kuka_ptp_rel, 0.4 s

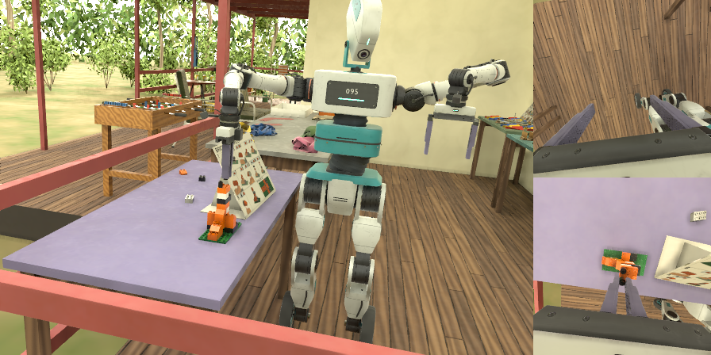R joints 102 39 -116 59 -72 79 106, 586 -361 215, 0 0 -100, -100 -1 0, 14. L joints -3 113 12 124 114 -84 36, 329 362 326, 0 0 -100, 0 -100 0, 128. Torso joints 398. Base. Camera 1999 101 618, -94 -21 -26, -24 97 7

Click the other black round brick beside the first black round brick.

R: PTP_REL {A1 -2.10, A2 -0.15, A3 -0.12, A4 -0.21, A5 -0.47, A6 -2.08, A7 0.04}
R: GRIP(0.4)
L: PTP_REL {A1 0.10, A2 -0.07, A3 -0.07, A4 0.02, A5 -0.03, A6 -0.05, A7 0.00}
